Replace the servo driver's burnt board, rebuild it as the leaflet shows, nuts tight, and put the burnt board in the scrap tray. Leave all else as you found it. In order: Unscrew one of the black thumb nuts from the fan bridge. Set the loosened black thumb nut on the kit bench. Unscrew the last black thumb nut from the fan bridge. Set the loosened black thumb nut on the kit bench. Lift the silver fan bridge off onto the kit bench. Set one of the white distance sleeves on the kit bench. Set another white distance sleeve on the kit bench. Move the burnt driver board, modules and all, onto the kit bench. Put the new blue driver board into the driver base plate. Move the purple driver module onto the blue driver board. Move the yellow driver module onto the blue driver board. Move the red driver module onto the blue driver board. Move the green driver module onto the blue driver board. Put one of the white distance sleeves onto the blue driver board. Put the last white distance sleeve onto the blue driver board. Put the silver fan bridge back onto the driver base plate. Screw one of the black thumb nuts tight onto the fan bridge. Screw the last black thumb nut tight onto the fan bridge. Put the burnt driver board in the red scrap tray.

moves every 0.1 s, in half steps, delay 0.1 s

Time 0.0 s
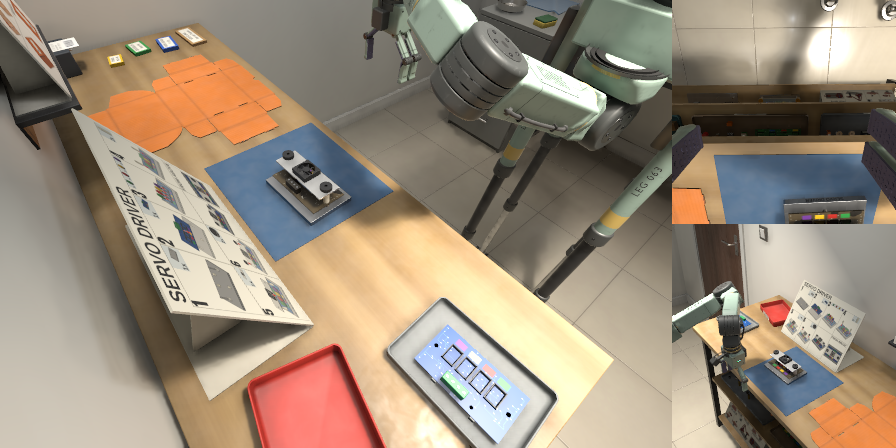C551 R533600447500600500559500419120e549558360

hold
B504503500
B515510500
B528518500
B539525499
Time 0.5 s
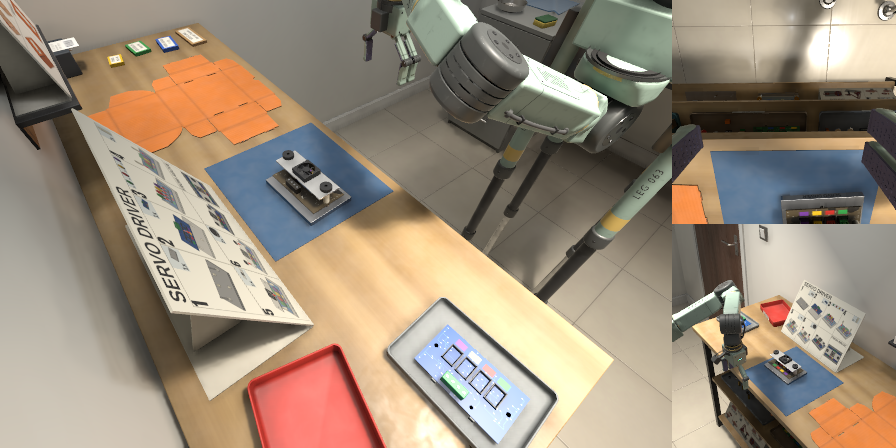C551 R531600443500600499558500419120e548558357

B542528499
B540527499
B531520500
B519512500
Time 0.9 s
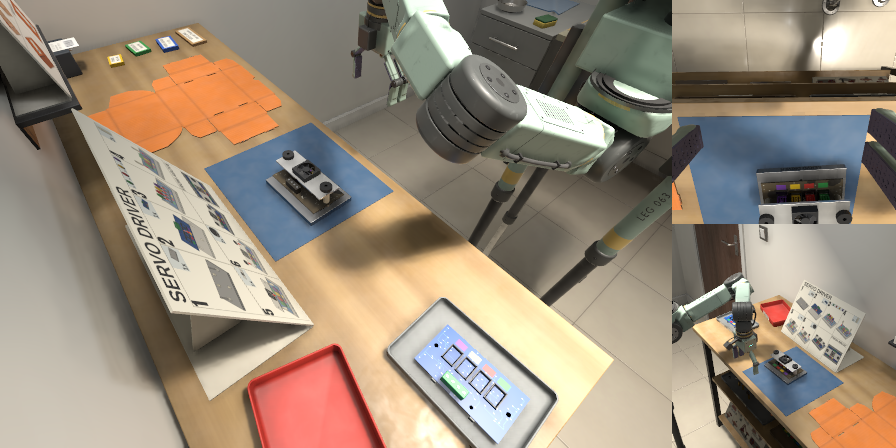C551 R524600423500600500558500419120e540558338

hold
hold
hold
hold
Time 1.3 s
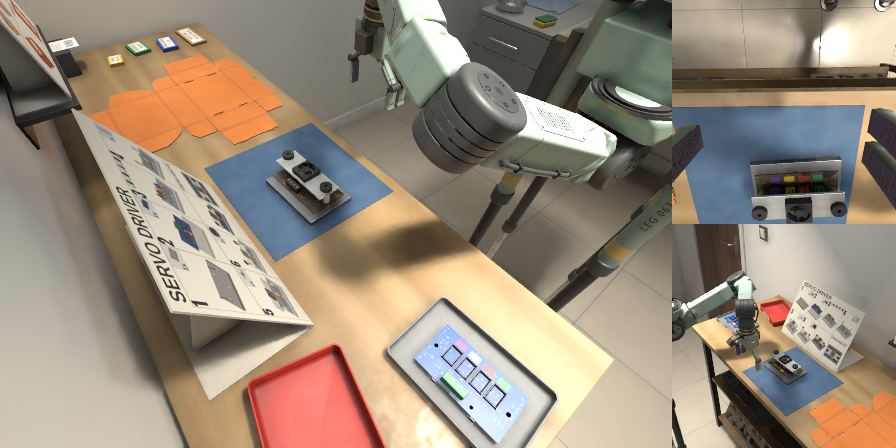C551 R523600421500600500558500419120e538558333

hold
hold
hold
R484504492500512500460
R466508484500528500460
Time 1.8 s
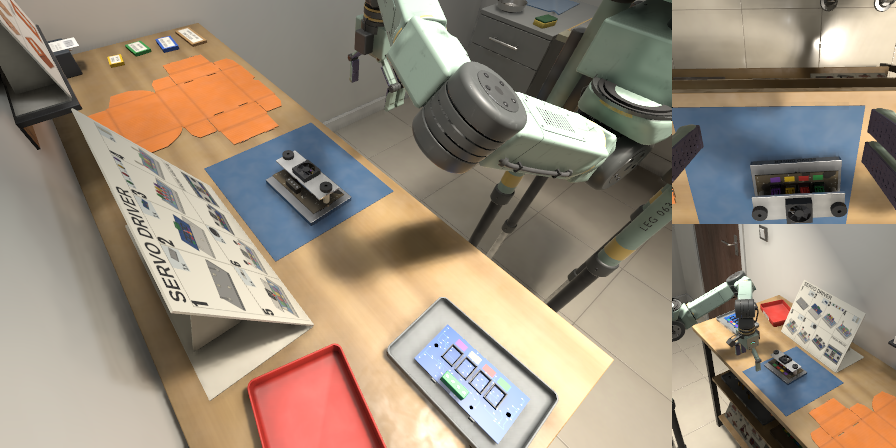C551 R523600420500600500558500419120e538558333

R448514476500540500460
R436516470500550500460
R426518466500560500460
R422520464500564500460e500510492
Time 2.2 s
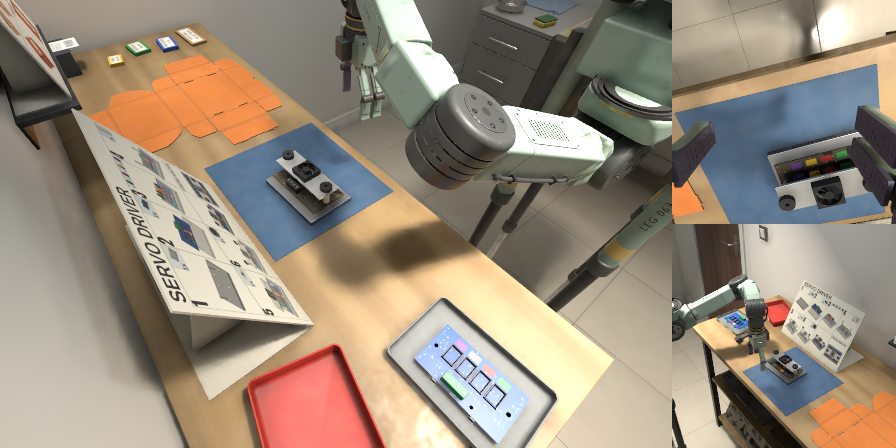C551 R510603414500600500527500404097e536566330

R422520466500562502460e502500494
R420518464500562502460
R420522464498564500462e496512502
R422522464498562502500e498498506
